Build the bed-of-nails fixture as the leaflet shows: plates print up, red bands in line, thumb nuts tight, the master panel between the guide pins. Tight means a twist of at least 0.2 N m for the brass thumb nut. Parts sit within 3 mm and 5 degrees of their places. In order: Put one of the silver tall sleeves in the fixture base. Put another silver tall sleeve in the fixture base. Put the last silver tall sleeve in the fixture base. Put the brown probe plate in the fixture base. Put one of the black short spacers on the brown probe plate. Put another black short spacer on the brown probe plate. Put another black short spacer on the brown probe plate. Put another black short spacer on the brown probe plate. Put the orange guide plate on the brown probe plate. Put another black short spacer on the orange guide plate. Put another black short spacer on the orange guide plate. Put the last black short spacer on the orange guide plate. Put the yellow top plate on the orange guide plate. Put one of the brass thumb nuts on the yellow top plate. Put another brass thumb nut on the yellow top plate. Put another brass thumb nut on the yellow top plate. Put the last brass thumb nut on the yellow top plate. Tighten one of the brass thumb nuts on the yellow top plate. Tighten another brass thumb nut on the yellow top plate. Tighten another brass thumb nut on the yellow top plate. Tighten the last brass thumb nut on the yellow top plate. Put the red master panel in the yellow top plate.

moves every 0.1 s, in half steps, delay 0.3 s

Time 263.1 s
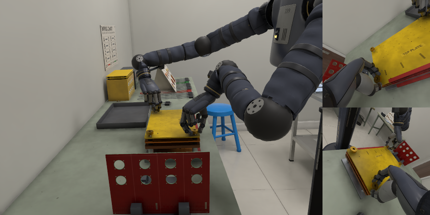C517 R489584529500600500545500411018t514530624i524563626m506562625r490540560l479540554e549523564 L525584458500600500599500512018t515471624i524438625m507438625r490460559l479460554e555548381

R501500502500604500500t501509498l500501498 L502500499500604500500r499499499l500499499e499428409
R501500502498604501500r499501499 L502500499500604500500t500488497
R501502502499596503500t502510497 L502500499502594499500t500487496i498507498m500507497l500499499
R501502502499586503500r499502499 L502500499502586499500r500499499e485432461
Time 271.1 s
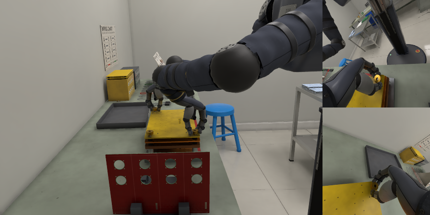C517 R490585529500600499428501569017t514530624i523562625m506561624r490543556l478542551e579563546 L525584458499600501410500456017t515470624i524438626m506438625r490457556l478458551e536521379

R495498498502576499500t501498500i500502500m500502500e453472418 L500500500497576499500t500502500i500499500m500498500
R497500497501538497500t501498500i500503500m500503500 L500500500497538499500t500503500i500497500m500497500
R500500496501490497500t501497500i500505500m500503500 L500502500498490501500t500504500i500496500m500496500
R502500499502440499500m500505500r500499502l500499501 L500502500498440501500t500504500i500494500m500494500r500502502l500501501e509508461
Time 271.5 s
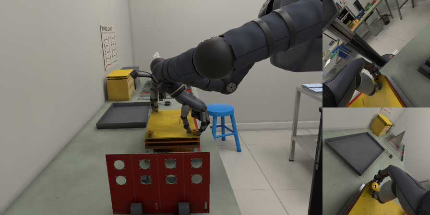C517 R489584529499600499494501600020t513528624i523563625m506563625r490543556l478542551e568560526 L525584458500600501404500529020t516471625i525437626m506437625r490457556l478458551e530518397

R502500499502406499500t501497500i500504500m500505500r500498506l501498505 L502500499498406501500r500502506l500500503
R500500500500394500500r500499505l500498504e560524589 L502498499500394500500i499498500r500500505l500501504
R500498500500392500500r500499503l501498504e554510605 L502500499500394500500r500500503
R502500499500392500500r500500502l501498503 L502500499500394500500r500500502l501502504
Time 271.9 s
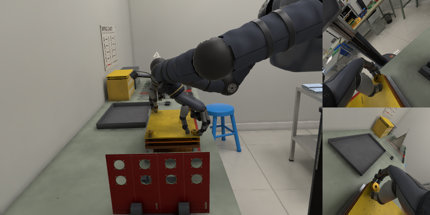C517 R489585529500600500473500596028t514525624i523568625m506568625r490542557l478541551e568560524 L524585458500600500400500508029t515475625i524431626m506432625r490459557l478459552e530518397

R502502499498392501500l501499503 L502500499502392499500r500500502e544504408
R502500499498394501500r500500502 L502500499503392501500r500500502l501501503
R502498499498398501500r500500502 L502500499501398502500r500500502
R500498500497408499500l500500501 L502500499500408500500r500500502l500500502
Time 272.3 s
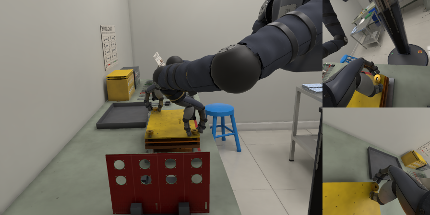C517 R489585529500600501411500546031t515524624i523570625m506570625r490541562l479538557e580563544 L525584458500600499426499433031t515476625i523430626m506430625r490459562l478460557e536521379

R499498503497416499500r499500502 L501498502502416499500e540514458
R499500503498416501500l500501501 L502500504503418501500r500501501e554550469
R499500503498414501500 L503500501501416502500r500501501e567584488
R498498501497412499500r500499501 L502500499501412502500e570594504
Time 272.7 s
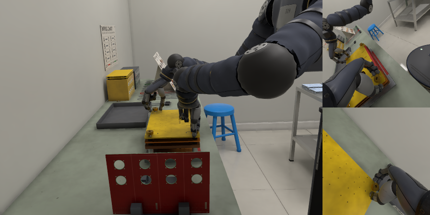C517 R489585529500600501403501475031t515524624i523570625m506570625r490541564l479538559e584557563 L525584458500600499490499400031t515476625i523430626m506430625r490459565l478461559e545520363

R498498501499406498500 L500500500501406502500
R498498501498400501500 L498500501498400501500
R498500501497396499500 L496498502498394501500
R498500501499394498500t500505500i500496500m500496500 L498498501499392503500t500495500i500507500m500504501
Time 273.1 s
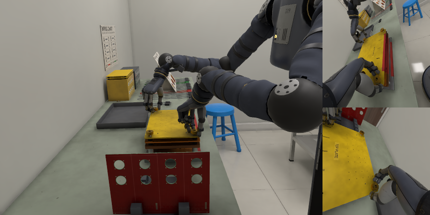C517 R489585529500600501439501421031t515524624i523570625m506570625r490541566l479539559e578548571 L525585458500600500553500415031t515476625i523430626m506430625r490460566l478461560e558535360

R499498498499394498500 L500500500498392501500
R500496500499408498500m500496500 L502500499498406501500t500495500i500507500m500505500
R500496500500448500500t500504500i500496500m500496500 L502500499498446501500t500498499i500502499m500502499
R500498500t500499500m500496500 Lt501489497i499505498m500505498r500500499l501500499
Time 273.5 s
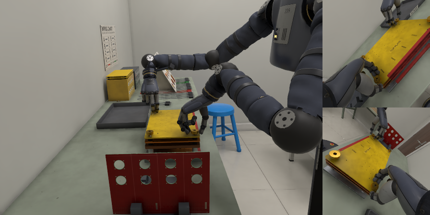C517 R489585529500600500514500401027t515526624i523568625m506568625r490540566l479539559e561539565 L525584458500600501598500478026t515474625i524434626m506432626r490460566l478461560e566552372

R500500500502498499500t500502499i500501500m500501500 Lt502481494i499509497m500508497r500500497l501500497
Rt502518495i499493498m500494498r500500498l500500499 Lm500507497
Rt503527490i498488496m500490495r500500497l500500497 Li499509497m500507497r500500497l501500497
Rt502521493i499490497m500492497l501500497 Lt501482494i498509497r500500497l501500497
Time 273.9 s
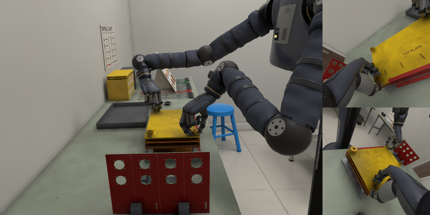C517 R489584529500600500545500411021t515528624i524565625m506564625r490540566l479539559e552533558 L525584458500600501599500512019t515471624i523438625m506436625r490460565l479461559e568560385

R501498497500502500500t502522491i499488496m499492496r500500497 L500498500500502500500t501479493i498510496m500508497
R501498497500532500500t502521492m499492497r500500497l501501498 L500500500500532500500t500484495i499507497m500505498r500500497l500500498e491480465
R501500497500576500500t502523491i498488496l500500498 L500500500500576500500t500485496r500499497l500500498
R501500497500600500500t504525490i497487496m500492497r500500497l500500498 L499500498500600500500t502483495i499507498l500500498
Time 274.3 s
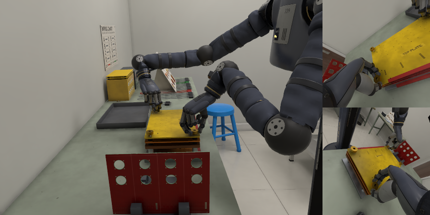C517 R489585529500600500545500411017t515532624i524564625m506562624r490540563l479539557e551533558 L525584458500600500599500512017t516470624i523439625m506437624r490460561l479461555e568560385

R501500497500606500500t505526489l500500498 L499500498500606500500t502481493m499507497r500499498l500499498
R501500497499606503500t506525490i498488496r500501497l500501498 L499500498502606499500t502478492i498509497r500499498
R499500498499604503500t506523491i498489496m500493497l500501498 L499500498502604499500t502479493l500499499
R498500496498600501500t505521492m500494497r500501498l500501498 L500500500502600499500t501480493r500499499l500499499e453418464
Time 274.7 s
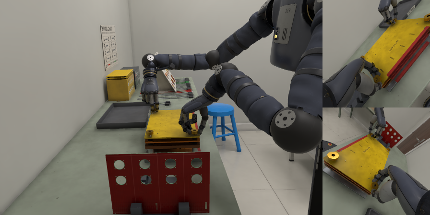C517 R489585529501600501490501401016t513532623i524563625m506561624r490540560l479540554e562539565 L525585458500600499590500456017t515470624i524439625m506437624r490460558l479461553e566552372

R498500496499594503500t505520493i498490497m500494498r500501498e549534496 L497500499502594499500r500499499
R498500496501590502500t505519493i499491497m500495498l500501499 L497500499504590498500
R498498496501590502500r500502499 L497498499502588499500
R498500496501590502500 L496500500502588499500r499499499l500499500
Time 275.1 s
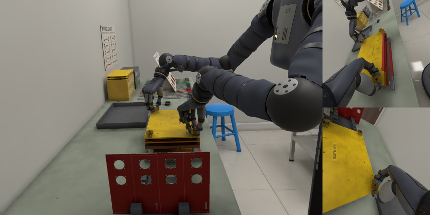C517 R489585529501600500424501435016t513531623i523563625m506561623r490541557l478541552e578547572 L525585458499600498534499406016t516470624i523439625m506437624r490459557l478459551e558535360

R497500497501596502500t506520493 L496500502501596497500
R497498497500602500500 L498498501499604498500
R497498497500606500500t506522492i498490497m500494497 L498500501500608500500
R495498498501608502500 L499500503502608499500
